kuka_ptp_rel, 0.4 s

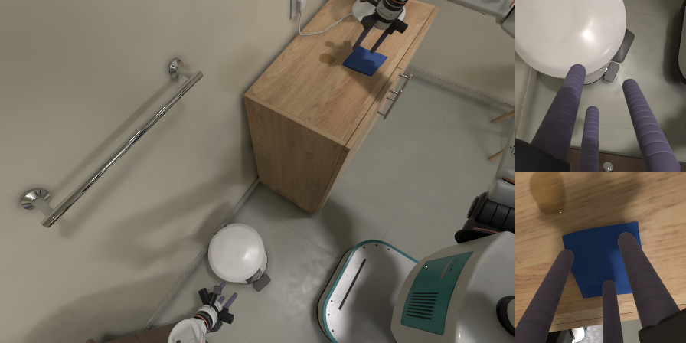R joints 162 33 -15 70 5 -81 -33, 615 -616 864, 26 1 -97, 50 -85 13, 59. L joints 125 36 0 93 31 -49 82, 583 331 472, 6 -56 -83, -93 -34 16, 50. Torso joints 388. Camera 423 212 1498, 31 -31 -90, -81 -58 -8

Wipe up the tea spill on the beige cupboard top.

R: PTP_REL {A1 -0.45, A2 1.00, A3 -0.91, A4 3.94, A5 -2.65, A6 5.93, A7 -1.90}
L: PTP_REL {A1 0.08, A2 -0.05, A3 -0.10, A4 0.11, A5 -0.03, A6 -0.03, A7 0.07}
L: GRIP(115.9)
